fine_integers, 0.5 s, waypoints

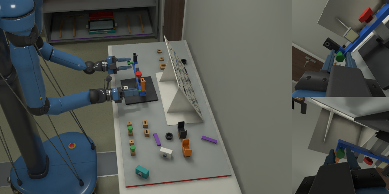R 503 -47 123, 100 5 0, -5 85 -53, 34. L 490 192 123, 100 6 0, 3 -45 -89, 34. Base. Camera 387 -1350 1348, 9 71 -70, 99 -12 0
50323,-4674,12270,-4776,15145,-3927,3443,48958,19218,12273,-15583,8930,-15061,3443,0,0,0

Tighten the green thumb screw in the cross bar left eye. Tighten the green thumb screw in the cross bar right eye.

50302,-4634,12338,-10896,12609,-10172,943,49007,19228,12334,-20517,2241,-20367,943,21,2,0
